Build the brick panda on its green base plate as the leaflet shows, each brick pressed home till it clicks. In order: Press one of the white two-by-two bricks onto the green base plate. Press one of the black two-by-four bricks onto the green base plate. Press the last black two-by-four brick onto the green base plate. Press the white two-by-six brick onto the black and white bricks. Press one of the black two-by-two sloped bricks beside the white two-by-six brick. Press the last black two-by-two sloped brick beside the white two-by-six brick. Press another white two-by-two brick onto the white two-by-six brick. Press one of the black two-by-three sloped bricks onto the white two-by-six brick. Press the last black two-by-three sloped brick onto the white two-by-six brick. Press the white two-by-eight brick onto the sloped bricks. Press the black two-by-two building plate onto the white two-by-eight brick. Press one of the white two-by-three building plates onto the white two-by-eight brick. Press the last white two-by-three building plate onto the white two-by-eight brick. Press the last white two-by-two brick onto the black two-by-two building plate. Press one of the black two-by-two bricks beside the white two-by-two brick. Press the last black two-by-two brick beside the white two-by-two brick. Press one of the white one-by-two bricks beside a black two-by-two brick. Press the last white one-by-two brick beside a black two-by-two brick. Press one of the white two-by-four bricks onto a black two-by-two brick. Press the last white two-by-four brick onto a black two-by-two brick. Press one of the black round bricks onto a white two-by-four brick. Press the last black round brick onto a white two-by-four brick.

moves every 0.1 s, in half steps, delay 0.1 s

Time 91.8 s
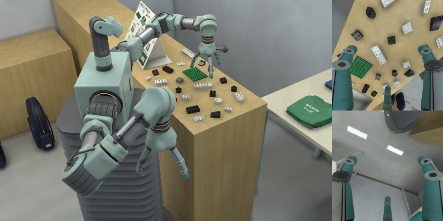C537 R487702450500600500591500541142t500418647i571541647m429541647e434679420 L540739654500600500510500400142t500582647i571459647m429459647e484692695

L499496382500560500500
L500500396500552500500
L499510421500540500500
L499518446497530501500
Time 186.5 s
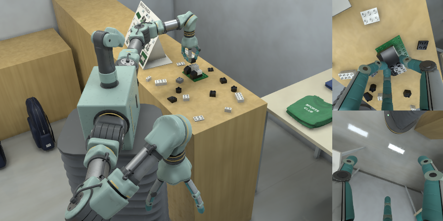C537 R496702419500600500591500541142t500418647i571541647m429541647e443679388 L520754707501600500586500551018t500537646i505495644m495495645e456698677

L497524499
L499524498
L499518498499500498500
L499510498
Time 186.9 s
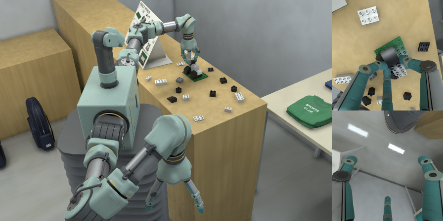C537 R496702419500600500591500541142t500418647i571541647m429541647e443679388 L520758708504600500586497552018t500537646i505495644m495495645e454698677

L498506496
L496502497
hold
hold
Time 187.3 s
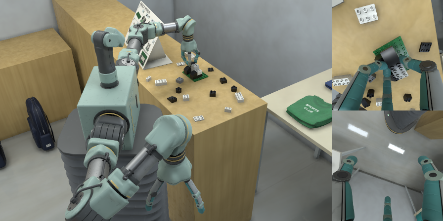C537 R496702419500600500591500541142t500418647i571541647m429541647e443679388 L520760708504600500586497552018t500537646i505495644m495495644e454698677

hold
L497506499499500503500
L497512499
L498518501497500504500
L498522501
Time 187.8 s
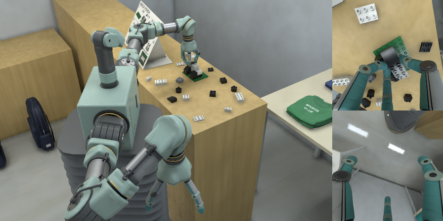C537 R496702419500600500591500541142t500418647i571541647m429541647e443679388 L520760708504600500586497552018t500537646i505495644m495495644e454698677

L498518501497500504500
L497516499
L496508500501500502500
L495500498502500499500
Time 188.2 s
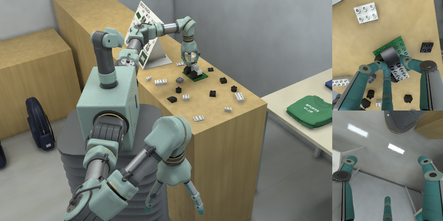C537 R495703418500600501591500541142t500418647i571541647m429541647e443679388 L520761708503600499586497552018t500537646i505496644m495496644e455698677

hold
L495500498
hold
hold
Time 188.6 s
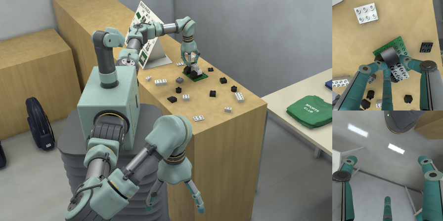C537 R496702419500600500591500541142t500418647i571541647m429541647e443679388 L520761707504600500586496552018t500537646i505496644m495496644e453698677

L496500497
hold
Lt500512499i505499502m495499502
Lt500517499
Lt500517499m495498502
